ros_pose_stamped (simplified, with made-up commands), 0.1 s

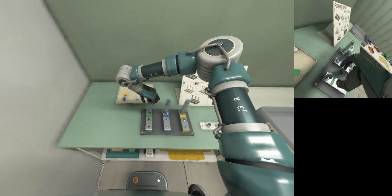R 490 -5 1019, 0 0 -100, 6 -100 0, 40, tips 15 19 124, 24 74 125, 6 74 125, -10 40 66, -22 39 60. Base. Camera 131 1 1478, 64 1 -77, 2 -100 0
pose: {position: {x: 0.4904, y: -0.0049, z: 1.0190}, orientation: {x: -1.000, y: -0.029, z: 0.001, w: 0.001}}
gripper: {position: 0.0398}
thumb: {thumb_x: 0.0145, thumb_y: 0.0191, thumb_z: 0.1244}
index: {index_x: 0.0236, index_y: 0.0739, index_z: 0.1250}
middle: {middle_x: 0.0064, middle_y: 0.0739, middle_z: 0.1249}
ring: {ring_x: -0.0101, ring_y: 0.0404, ring_z: 0.0658}
little: {little_x: -0.0217, little_y: 0.0389, little_z: 0.0596}
base: {forward: 0.0000, left: 0.0000, turn_left: 0.000}

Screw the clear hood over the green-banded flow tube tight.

pose: {position: {x: 0.4904, y: -0.0059, z: 1.0186}, orientation: {x: -0.964, y: -0.266, z: 0.002, w: 0.001}}
gripper: {position: 0.0400}
thumb: {thumb_x: 0.0148, thumb_y: 0.0192, thumb_z: 0.1236}
ring: {ring_x: -0.0101, ring_y: 0.0404, ring_z: 0.0653}
little: {little_x: -0.0215, little_y: 0.0388, little_z: 0.0596}
base: {forward: -0.0001, left: 0.0000, turn_left: 0.000}
